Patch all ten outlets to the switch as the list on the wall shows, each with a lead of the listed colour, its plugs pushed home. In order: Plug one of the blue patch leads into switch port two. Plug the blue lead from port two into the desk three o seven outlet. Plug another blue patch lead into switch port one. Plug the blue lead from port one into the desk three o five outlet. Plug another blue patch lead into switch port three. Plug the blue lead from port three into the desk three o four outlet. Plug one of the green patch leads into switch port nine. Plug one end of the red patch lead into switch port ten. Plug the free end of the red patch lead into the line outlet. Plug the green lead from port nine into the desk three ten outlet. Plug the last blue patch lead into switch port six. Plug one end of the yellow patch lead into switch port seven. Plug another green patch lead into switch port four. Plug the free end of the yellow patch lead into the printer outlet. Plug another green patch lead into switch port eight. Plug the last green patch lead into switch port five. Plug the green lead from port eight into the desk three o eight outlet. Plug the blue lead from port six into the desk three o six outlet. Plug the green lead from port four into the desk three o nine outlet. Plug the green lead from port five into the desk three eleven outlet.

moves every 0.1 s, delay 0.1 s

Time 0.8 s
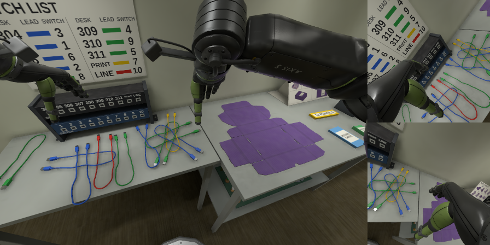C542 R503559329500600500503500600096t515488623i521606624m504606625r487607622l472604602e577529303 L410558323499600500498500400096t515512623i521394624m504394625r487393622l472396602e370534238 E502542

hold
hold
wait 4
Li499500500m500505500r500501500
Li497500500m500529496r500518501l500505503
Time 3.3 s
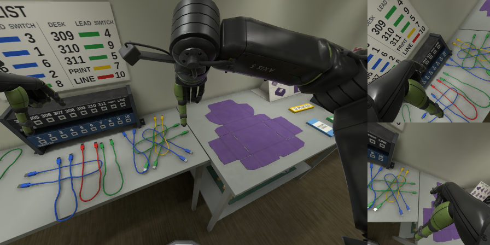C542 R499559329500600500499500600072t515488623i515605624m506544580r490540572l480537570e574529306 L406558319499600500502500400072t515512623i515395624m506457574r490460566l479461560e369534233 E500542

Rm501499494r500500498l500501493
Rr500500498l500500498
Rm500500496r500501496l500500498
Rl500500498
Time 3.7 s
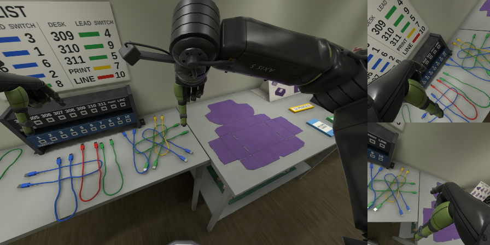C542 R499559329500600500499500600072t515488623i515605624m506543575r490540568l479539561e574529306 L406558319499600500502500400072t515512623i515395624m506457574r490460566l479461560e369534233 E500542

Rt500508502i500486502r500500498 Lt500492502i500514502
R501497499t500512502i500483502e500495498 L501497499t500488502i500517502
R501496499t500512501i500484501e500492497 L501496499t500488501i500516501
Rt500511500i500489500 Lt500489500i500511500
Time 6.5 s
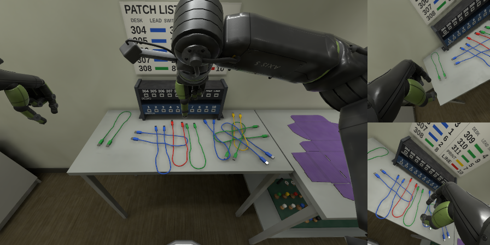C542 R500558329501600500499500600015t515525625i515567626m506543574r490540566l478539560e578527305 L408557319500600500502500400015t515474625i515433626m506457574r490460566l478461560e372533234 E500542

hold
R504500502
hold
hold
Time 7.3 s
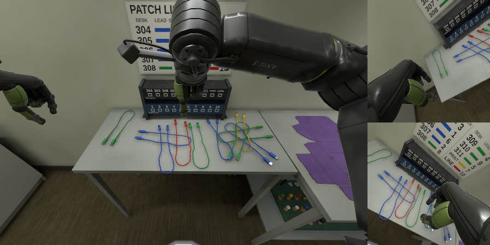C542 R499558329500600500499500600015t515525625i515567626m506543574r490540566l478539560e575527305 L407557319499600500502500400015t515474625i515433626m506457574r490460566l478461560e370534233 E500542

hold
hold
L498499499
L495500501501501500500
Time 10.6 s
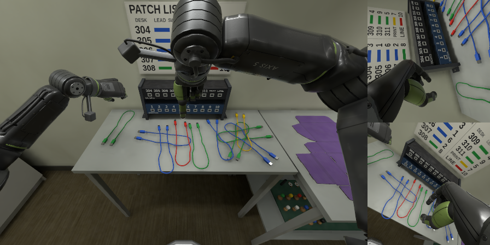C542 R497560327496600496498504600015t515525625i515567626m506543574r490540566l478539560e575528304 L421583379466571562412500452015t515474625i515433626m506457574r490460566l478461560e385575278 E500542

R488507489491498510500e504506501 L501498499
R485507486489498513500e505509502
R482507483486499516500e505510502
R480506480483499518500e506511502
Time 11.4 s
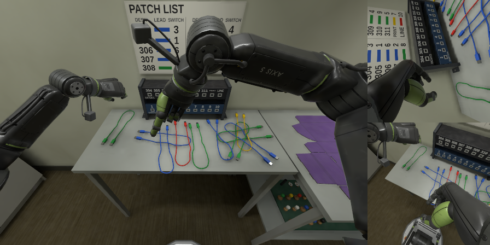C542 R477561309450571451484548586015t515525625i515567626m506543574r490540566l478539560e580536306 L421583379466571562412500452015t515474625i515433626m506457574r490460566l478461560e385574278 E500542

R477476479469507528500e511517500
R480468484466509529500e511519500
R484461492463511529500e512519499
R489456502460513529500e510520499
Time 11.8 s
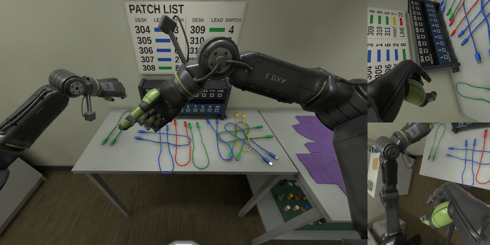C542 R466543302421504439464578551015t515525625i515567626m506543574r490540566l478539560e584543306 L421583379466571562412500452015t515474625i515433626m506457574r490460566l478461560e385574278 E500542

R496454514458514529500e511521498
R503455526456516529500e511521497
R512460540454518528500e511521496
R520467552453519527500e511521495
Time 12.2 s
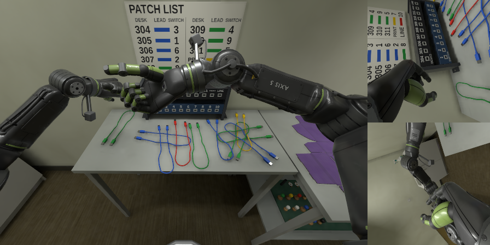C542 R467524315420446473441580513015t515525625i515567626m506543574r490540566l478539560e590551304 L421583379466571562412500452015t515474625i515433626m506457574r490460566l478461560e385574278 E500542

R528478562451520526500e511521495
R536493567451521525500
R543507568452522524500
R550503551462522521500e517510489
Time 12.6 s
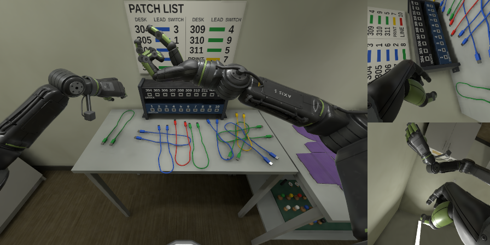C542 R482519347449427546415551486015t515525625i515567626m506543574r490540566l478539560e595559301 L421583379466571562412500452015t515474625i515433626m506457574r490460566l478461560e385574278 E500542

R555491525476522514500e524497484
R556487508483521508500e528487480
R559500519479521508500e523494482
R567522546469523513500e515508487
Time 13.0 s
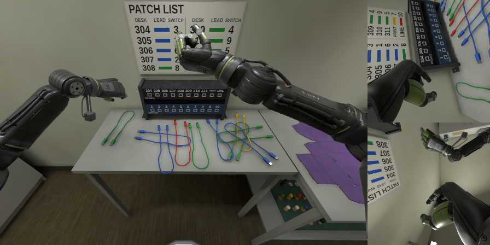C542 R508519359481444581405533501015t515525625i515567626m506543574r490540566l478539560e606557294 L421583379466571562412500452015t515474625i515433626m506457574r490460566l478461560e384575279 E500542

R572542559464523517500e509518491
R572551552464521519500e508519491
R567555538465519518500e506518492
R561553524468517517500e506516491
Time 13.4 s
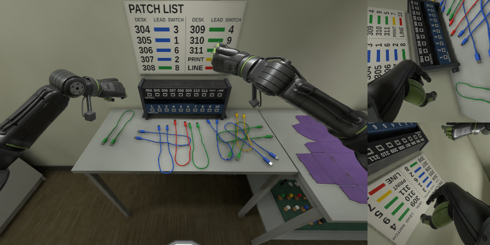C542 R540542383519496598403513520015t515525625i515567626m506543574r490540566l478539560e610564289 L421583379466571562412500452015t515474625i515433626m506457574r490460566l478461560e384574278 E500542

R553553513470515516500e506514491
R546550505472513515500e505512492
R539544500475511513500e504511493
R532539496479509512500e504509493
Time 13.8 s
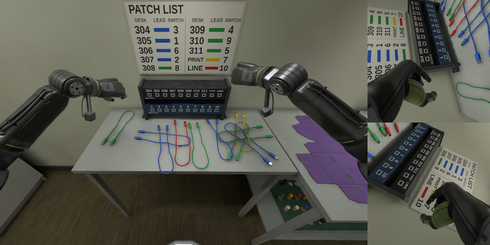C542 R563569386534546582407503537015t515525625i515567626m506543574r490540566l478539560e613570285 L421583379466571562412500452015t515474625i515433626m506457574r490460566l478461560e384575278 E500542

R526533493482508510500e503508494
R521526492484506509500
R515520492487504508500
R511514493491504505500
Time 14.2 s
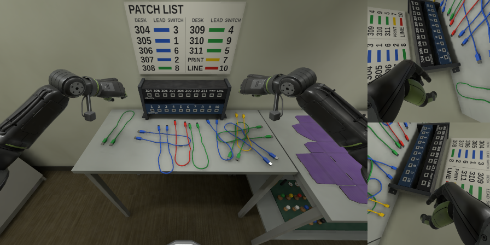C542 R572581383532567566410500544015t515525625i515567626m506543574r490540566l478539560e614572282 L421583379466571562412500452015t515474625i515433626m506457574r490460566l478461560e384575278 E500542

R507509495494503503500
R503504497497501502500
hold
R500499499
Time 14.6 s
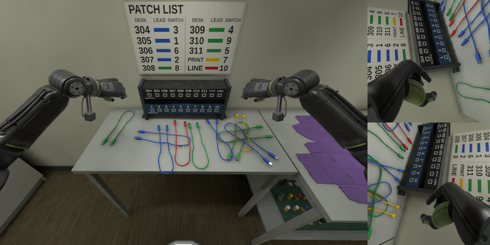C542 R573583382532571563411500545015t515525625i515567626m506543574r490540566l478539560e615573282 L421583379466571562412500452015t515474625i515433626m506457574r490460566l478461560e384575278 E500542

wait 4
R499499499
hold
R499499499
hold
hold
R502503478 L515509492500503500500
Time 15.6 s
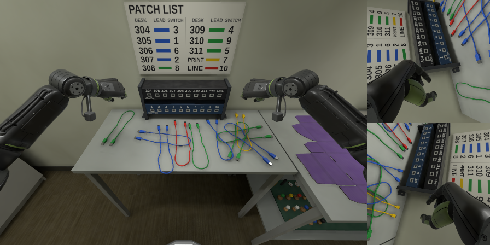C542 R573583382532571563411500545015t515525625i515567626m506543574r490540566l478539560e615573282 L421583379466571562412500452015t515474625i515433626m506457574r490460566l478461560e384575278 E500542

R504507460 L531519485500506500500
R503505469 L539523480501507500500
R501501489 L539524481500506500500
L538527483500506499500
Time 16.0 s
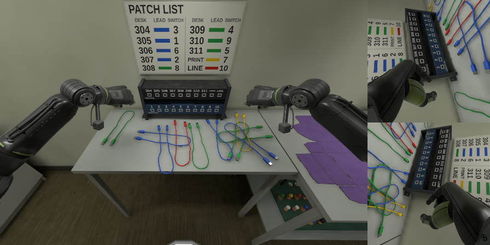C542 R574586371532570563411500545015t515525625i515567626m506543574r490540566l478539560e621573274 L434592374471570565409500459015t515474625i515433626m506457574r490460566l478461560e385580278 E500542

L537526484500506499500
L537525482500506500500
L537524481500506500500
L536524482500506500500
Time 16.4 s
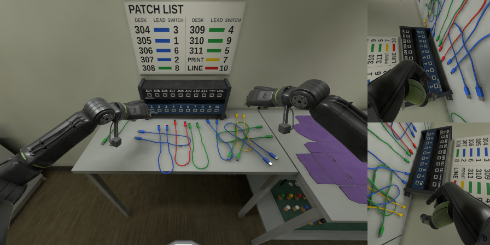C542 R574586371532571563411500545015t515525625i515567626m506543574r490540566l478539560e621573273 L452604367477571567406500467015t515474625i515433626m506457574r490460566l478461560e389588278 E500542

L534522484500507500500
L520513490
hold
hold
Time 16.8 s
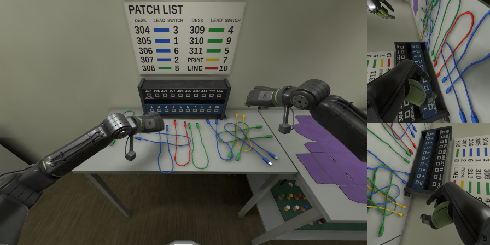C542 R574586371532571563411500545015t515525625i515567626m506543574r490540566l478539560e621573273 L463612362481570568403499474015t515474625i515433626m506457574r490460566l478461560e392592279 E500542

hold
hold
hold
L498499500
hold
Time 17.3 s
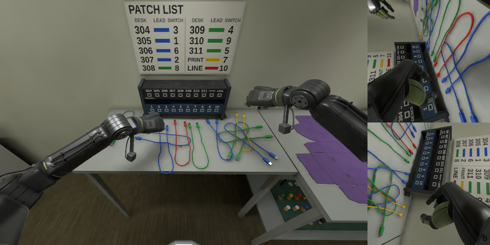C542 R574586371532571563411500545015t515525625i515567626m506543574r490540566l478539560e621573273 L463612363481571568403499474015t515474625i515433626m506457574r490460566l478461560e392592279 E500542

hold
L499499499
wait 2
B506500500
B518500500
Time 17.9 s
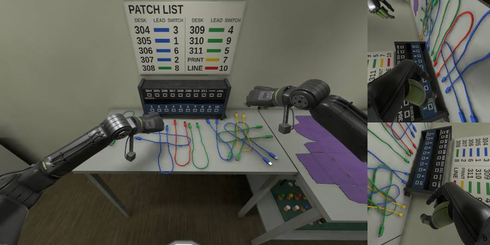C542 R574586371532571563411500545015t515525625i515567626m506543574r490540566l478539560e621573274 L463611363481570569403499474015t515474625i515433626m506457574r490460566l478461560e392592279 E500542

B529500500
B531499501
B525499501
B512500500
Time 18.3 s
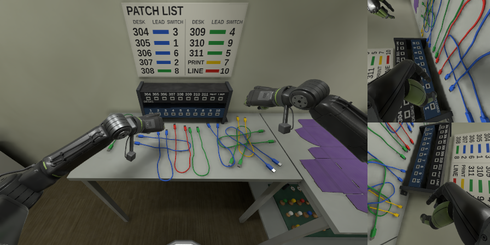C542 R574587371532571562411500545015t515525625i515567626m506543574r490540566l478539560e621573272 L463613362481571568403499474015t515474625i515433626m506457574r490460566l478461560e393592277 E500542

hold
hold
hold
hold
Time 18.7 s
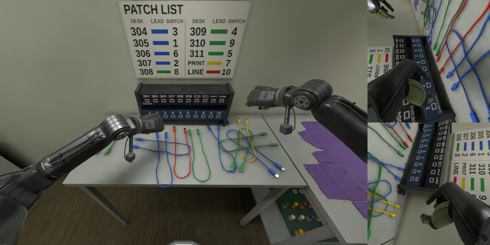C542 R574585371532570563411500545015t515525625i515567626m506543574r490540566l478539560e621573274 L463611362481570569403500474015t515474625i515433626m506457574r490460566l478461560e392592279 E500542

hold
hold
hold
hold
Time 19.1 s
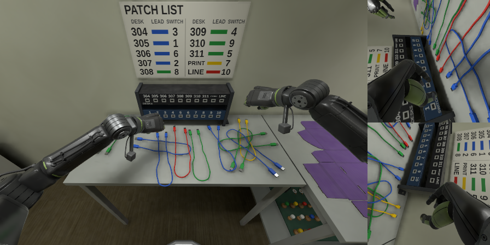C542 R574586371532571563411500545015t515525625i515567626m506543574r490540566l478539560e621573273 L463612363481571568403499474015t515474625i515433626m506457574r490460566l478461560e392592278 E500542

hold
L499512506
L498526513
L498530513
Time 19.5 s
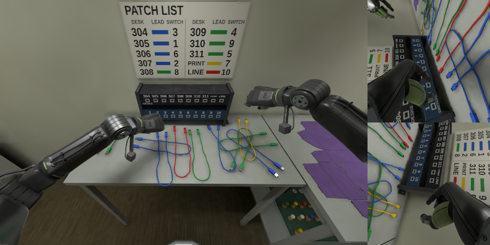C542 R574586371532571563411500545015t515525625i515567626m506543574r490540566l478539560e621573274 L462617366481571568403499474015t515474625i515433626m506457574r490460566l478461560e394594279 E500542

L497526511
L497523509
L498519507
L499511504
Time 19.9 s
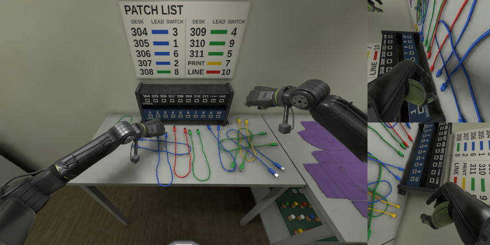C542 R574586371532571563411500545015t515525625i515567626m506543574r490540566l478539560e621573273 L461627370481571568403499474015t515474625i515433626m506457574r490460566l478461560e396597278 E500542

hold
L499499499
hold
L499499499500500499500
L499503501
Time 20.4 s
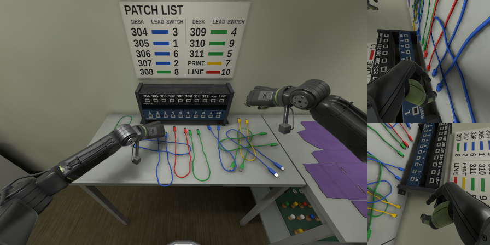C542 R574586371532571563411500545015t515525625i515567626m506543574r490540566l478539560e621573273 L461629370482571568403500474015t515474625i515433626m506457574r490460566l478461560e396598278 E500542

L498507503
L498509503
L498509503
L498509503
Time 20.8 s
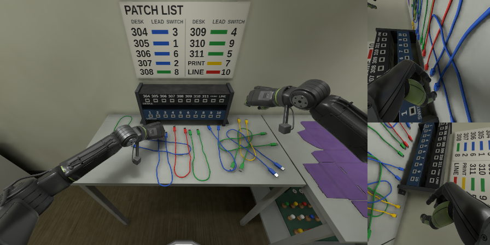C542 R574586371532571563411500545015t515525625i515567626m506543574r490540566l478539560e621573273 L460633372482571568403500474015t515474625i515433626m506457574r490460566l478461560e397599278 E500542

L498508502
L499505501
hold
L499499499
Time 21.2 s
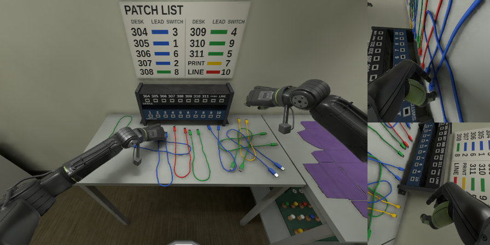C542 R574586371532571563411500545015t515525625i515567626m506543574r490540566l478539560e621573273 L460636373482571568403500474015t514474625i515433626m506457574r490460566l478461560e398599278 E500542

hold
Lt500493500i500506500
hold
Li501506500
Lt501495500i501506500
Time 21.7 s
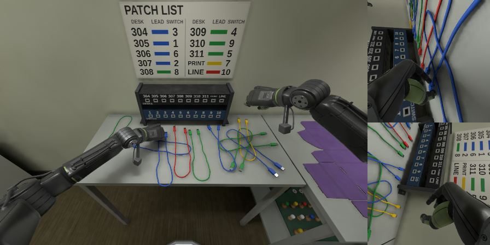C542 R574586371532571563411500545015t515525625i515567626m506543574r490540566l478539560e621573273 L460636373482571568403500474006t514468625i515438626m506457574r490460566l478461560e398599278 E500542

Lt501495500i501506500
Lt500495500i500506500
Lt501496498i501506498
Lt501489496i502512495m500500497r500500498l501500498
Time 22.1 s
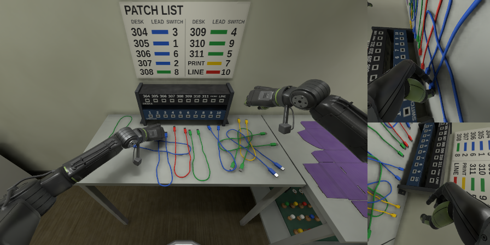C542 R574586371532571563411500545015t515525625i515567626m506543574r490540566l478539560e621573273 L460636373482571568403500474003t515467625i516441626m506457574r490460566l478461560e398599278 E500542

Lt502486495i503514494r500500497
Lt501491497i501508497m500500497l501500497
Lm500500497r500500497
Lm500500497r500500497l501500497
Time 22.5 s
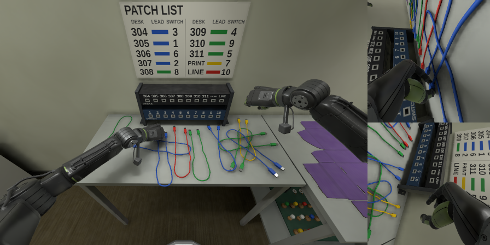C542 R574586371532571563411500545015t515525625i515567626m506543574r490540566l478539560e621573273 L460636373482571568403500474002t515466624i516442625m506456571r490460563l479461557e398599278 E500542

Lm500500497r500500497
L500496498t501490497i502510497m500500497r500500497l500500498
L501481495500501500500t502484495i503515495m500500497r500500497l500500498
L501464493500504500500t502483494i503516494m500500497l500500498
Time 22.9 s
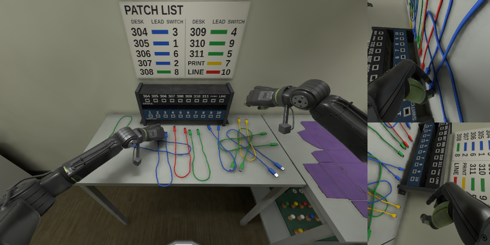C542 R574586371532571563411500545015t515525625i515567626m506543574r490540566l478539560e621573273 L460633372482571568403500475002t515466624i516442626m506456567r491461560l479461554e397598278 E500542

L498461498499509500500m500500497r500499498l500499498
L496466507498513501500m500500497
L495474516498513500500t502480493i502520492m500499498l500499499
L495481521498512500500t502484495i502517494m500499498r499499499l500499499
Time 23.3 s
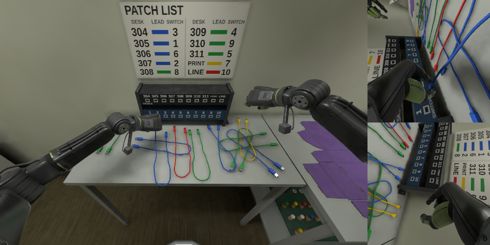C542 R574586371532571563411500545015t515525625i515567626m506543574r490540566l478539560e621573273 L459618375493572569400500491001t515465624i516442626m506456564r491460558l479460552e394588283 E500542

L498494521498508500500
L500503519r499499499l500499499
L500505511r500499499
L500501503501500500500
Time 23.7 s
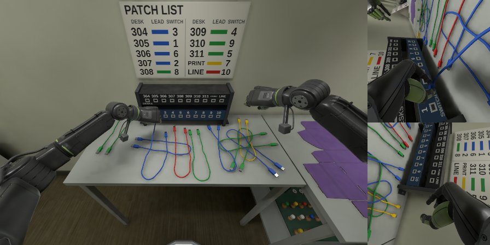C542 R574586371532571563411500545015t515525625i515567626m506543574r490540566l478539560e621573273 L459618383499574568400500498002t515465624i516442626m506455563r490459556l478458551e399586288 E500542

hold
Lr500498499
hold
hold
hold
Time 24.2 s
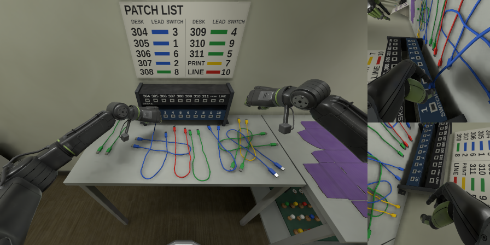C542 R574586371532571563411500545015t515525625i515567626m506543574r490540566l478539560e621573273 L459618383499573568400500498002t515465624i516442626m506455563r490457556l478458551e399586288 E500542

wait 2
L501499502502500497500
L502499506503500495500t503485495i502515494
L501499506
L500498505
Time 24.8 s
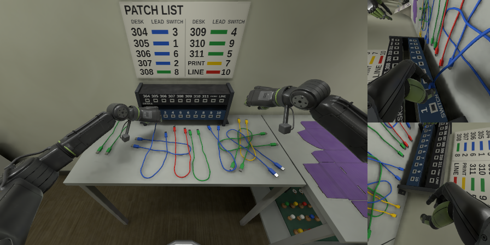C542 R574586371532571563411500545015t515525625i515567626m506543574r490540566l478539560e621573273 L460618385502571570400504498002t515466624i516442626m506455563r490457556l478458551e400588288 E500542

L499498504t502485495i502514494
L499498504
hold
Lt502484494i503515494
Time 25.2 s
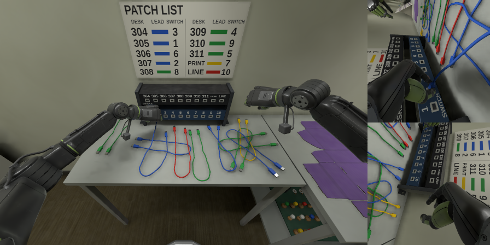C542 R574586371532571563411500545015t515525625i515567626m506543574r490540566l478539560e621573273 L460618387502571570400504499002t515466624i516442625m506455563r490457556l478458551e401588289 E500542

Lt502481493i503518493
Lt502478492i504521491
L500499501t503474489i505526488
L500499502t503472487i506528486
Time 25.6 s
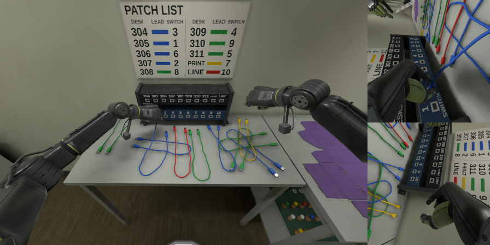C542 R574586371532571563411500545015t515525625i515567626m506543574r490540566l478539560e621573273 L460618387502571570400504499001t516465624i516442625m506455563r490457556l478458551e401588289 E500542

L499499504t503471487i506529486
L499500505i506529485
L499499505
L499499504501500500500
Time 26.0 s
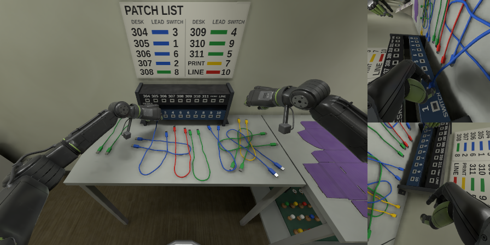C542 R574586371532571563411500545015t515525625i515567626m506543574r490540566l478539560e621573274 L460618388502572570400504499001t516464624i516442625m506455563r490457556l478458551e403588291 E500542

L499499504
hold
hold
hold
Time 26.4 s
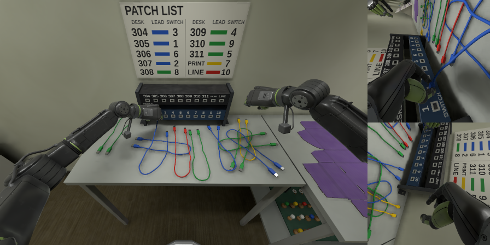C542 R574586372532571563411500545015t515525625i515567626m506543574r490540566l478539560e621573274 L460618389502571570400504499001t517464624i516442625m506455563r490457556l478458551e403588291 E500542

hold
L499499506
L498499508
L497499509t500471487
L495500510
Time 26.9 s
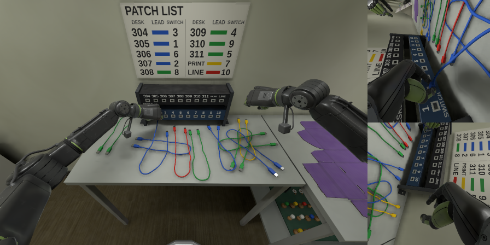C542 R574586372532571563411500545015t515525625i515567626m506543574r490540566l478539560e621573274 L459618391502571570400504499001t516464624i516442625m506455563r490457556l478458551e404587292 E500542

L496501508
L496500505
L498499504
L500500504
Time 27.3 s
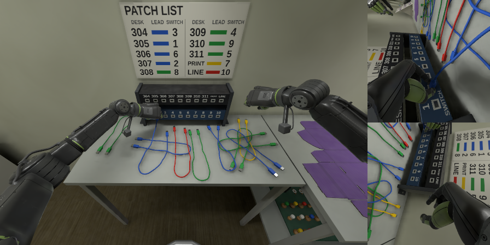C542 R574586372532571563411500545015t515525625i515567626m506543574r490540566l478539560e620573274 L459618392502571570400504499001t516464624i516442625m506455563r490457556l478458551e405587293 E500542

L501500504
L502500503
L501500500
L500500496
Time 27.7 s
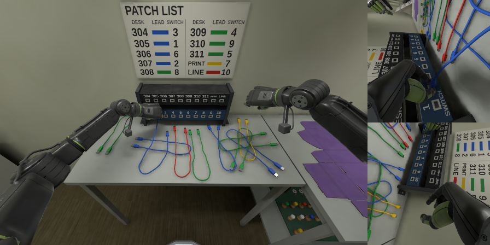C542 R574586372532571563411500545015t515525625i515567626m506543574r490540566l478539560e621573274 L460618391502571570400504499001t516465624i516442625m506455563r490457556l478458551e405587292 E500542

L499500496
Lt500474489i505527487
Lt501473488i505528486
Lt502471487i506530485
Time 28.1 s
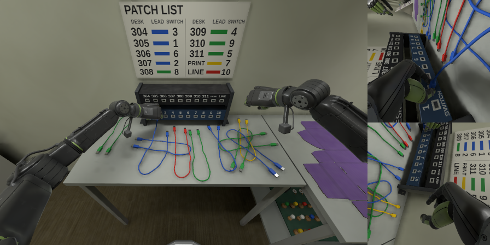C542 R574586371532571563411500545015t515525625i515567626m506543574r490540566l478539560e621573273 L460618390502571571400504498001t515465624i517442625m506455563r490457556l478458551e404588291 E500542

hold
Lt501478491i503523490
Lt500492498i501508498
Lt500501500i500499500
